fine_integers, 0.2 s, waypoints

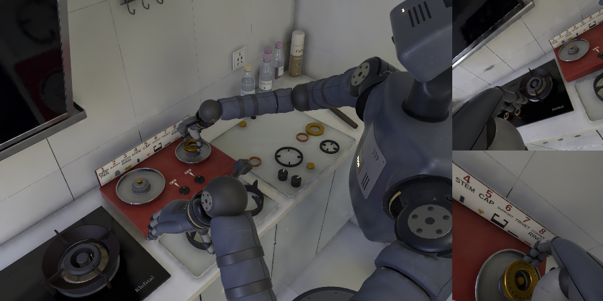R 587 -426 112, 0 -1 -100, 69 -72 0, 55, tips 15 11 125, 24 82 125, 7 81 125, -10 42 56, -22 42 51. L 494 150 365, 0 0 -100, -91 41 0, 96, tips 15 12 123, 21 -106 124, 4 -106 125, -13 -107 122, -28 -104 102. Base. Camera 357 603 1026, 8 -73 -67, -100 -8 -3
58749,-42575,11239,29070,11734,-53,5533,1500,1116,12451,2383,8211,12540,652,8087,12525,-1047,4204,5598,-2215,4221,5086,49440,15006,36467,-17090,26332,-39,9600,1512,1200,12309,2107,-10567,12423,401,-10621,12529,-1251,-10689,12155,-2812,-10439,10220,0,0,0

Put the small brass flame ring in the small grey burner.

58699,-42638,11120,29094,11746,69,4090,1608,3191,12150,2263,7094,12442,643,7077,12324,-1021,4189,5613,-2147,4137,5121,49399,15045,36482,-17088,26329,-46,9600,1512,1198,12309,2107,-10567,12423,401,-10621,12529,-1251,-10689,12155,-2812,-10439,10220,1,0,-1
